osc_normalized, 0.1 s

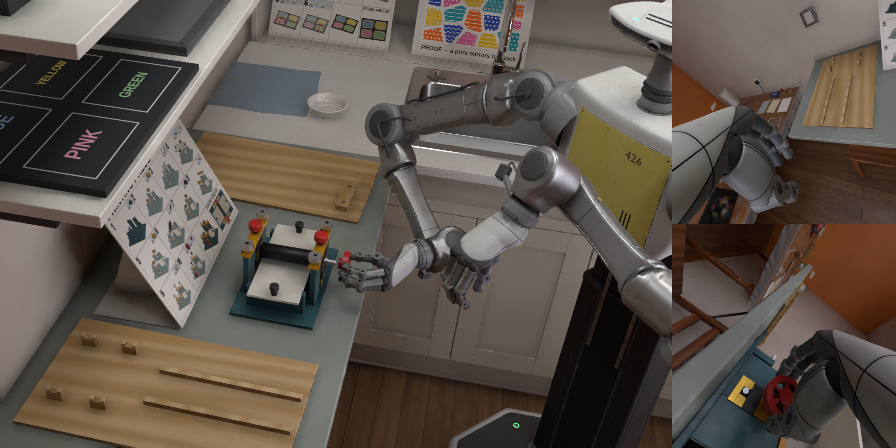R 490 -316 75, 70 -71 -1, 71 70 -1, 47, tips 13 17 134, 25 79 135, 6 83 135, -11 77 131. L 527 58 316, 0 -1 -100, -100 2 0, 30, tips 15 -28 134, 25 -74 135, 7 -73 135, -11 -74 131. Base. Camera 1345 787 1235, -48 -64 -60, -83 56 6

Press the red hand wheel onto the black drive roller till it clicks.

[0.014, -0.013, -0.002, 0.000, 0.000, 0.000, 0.38, 0.000, 0.000, 0.000, 0.000, 0.000, 0.000, 0.000, 0.000, 0.000, 0.000, 0.000, 0.000, 0.000, 0.000, 0.000, 0.000, 0.000, 0.000, 0.43, 0.000, 0.000, 0.000, 0.000, 0.000, 0.000, 0.000, 0.000, 0.000, 0.000, 0.000, 0.000, 0.000, 0.000, 0.000]
